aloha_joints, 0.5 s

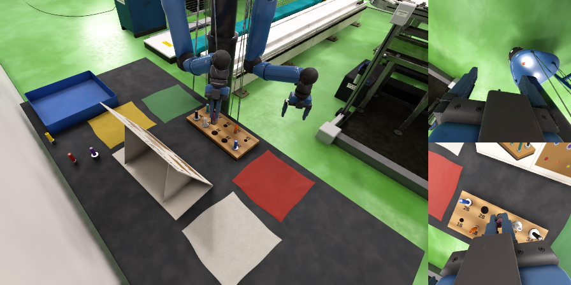R joints -46 12 111 -20 -103 38, 459 70 136, 45 0 -89, 0 -100 0, 14. L joints 53 -10 121 0 -111 -53, 251 441 31, 0 0 -100, 0 -100 0, 94. Torso joints 725. Base. Camera 1181 192 786, -65 -11 -75, -20 98 3
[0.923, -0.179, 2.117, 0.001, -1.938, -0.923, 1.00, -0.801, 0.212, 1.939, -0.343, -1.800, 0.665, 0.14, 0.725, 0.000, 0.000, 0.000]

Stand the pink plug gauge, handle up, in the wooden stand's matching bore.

[0.924, -0.179, 2.117, 0.002, -1.938, -0.924, 1.00, -0.810, 0.176, 1.835, -0.337, -1.666, 0.720, 0.00, 0.725, 0.000, 0.000, 0.000]
